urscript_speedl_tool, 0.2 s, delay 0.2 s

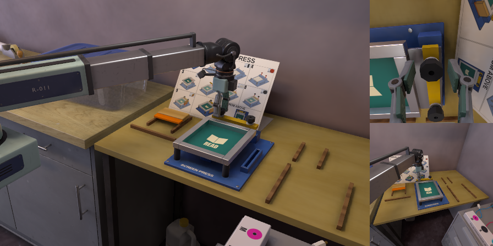R 155 551 1205, 0 100 0, 54 0 84, 51. Base. Camera 644, 2 45 89, 100 -4 0

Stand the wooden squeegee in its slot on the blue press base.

speedl(in_tool([0.001, 0.000, -0.045, 0.00, 0.00, 0.00]), a=5)
rq_move(119)
set_base([0.000, 0.000, 0.00])
